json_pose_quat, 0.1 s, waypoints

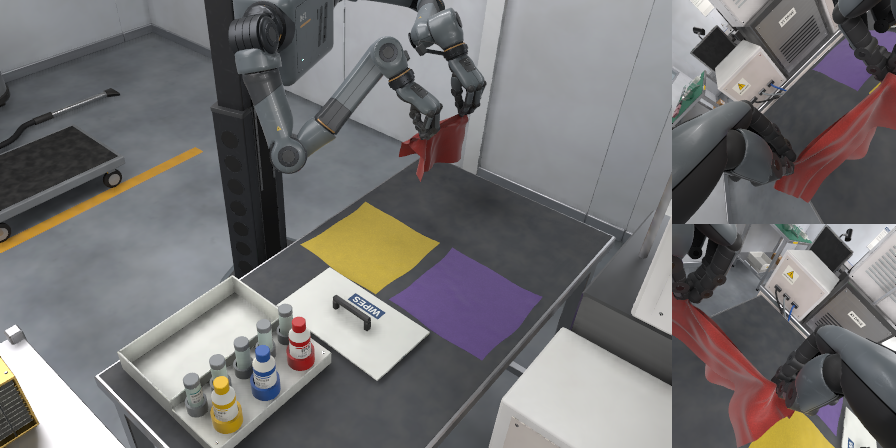R 492 -135 230, 1 0 -100, 99 -13 1, 0, tips 15 45 120, 24 51 125, 6 50 121, -14 43 56. L 548 21 228, 0 -1 -100, -88 47 -1, 0, tips 15 -42 124, 24 -52 124, 6 -50 125, -14 -43 56. Base. Camera 861 -1467 1039, -32 71 -63, 91 41 0
{"right": {"position": [0.492, -0.135, 0.230], "rotation": [0.003, 0.752, 0.659, 0.002], "gripper": 0.000, "thumb": [0.015, 0.045, 0.120], "index": [0.024, 0.051, 0.125], "middle": [0.006, 0.050, 0.121], "ring": [-0.014, 0.043, 0.056]}, "left": {"position": [0.548, 0.021, 0.228], "rotation": [0.000, 0.517, -0.856, 0.003], "gripper": 0.000, "thumb": [0.015, -0.042, 0.124], "index": [0.024, -0.052, 0.124], "middle": [0.006, -0.050, 0.125], "ring": [-0.014, -0.043, 0.056]}, "base": [0.000, 0.000, 0.000]}

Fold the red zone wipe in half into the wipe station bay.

{"right": {"position": [0.493, -0.135, 0.243], "rotation": [-0.003, 0.753, 0.658, 0.002], "thumb": [0.020, 0.066, 0.110], "index": [0.022, 0.031, 0.116], "middle": [0.006, 0.045, 0.118], "ring": [-0.013, 0.043, 0.056]}, "left": {"position": [0.548, 0.021, 0.240], "thumb": [0.022, -0.074, 0.107], "index": [0.023, -0.038, 0.117], "middle": [0.006, -0.035, 0.116], "ring": [-0.013, -0.043, 0.056]}}
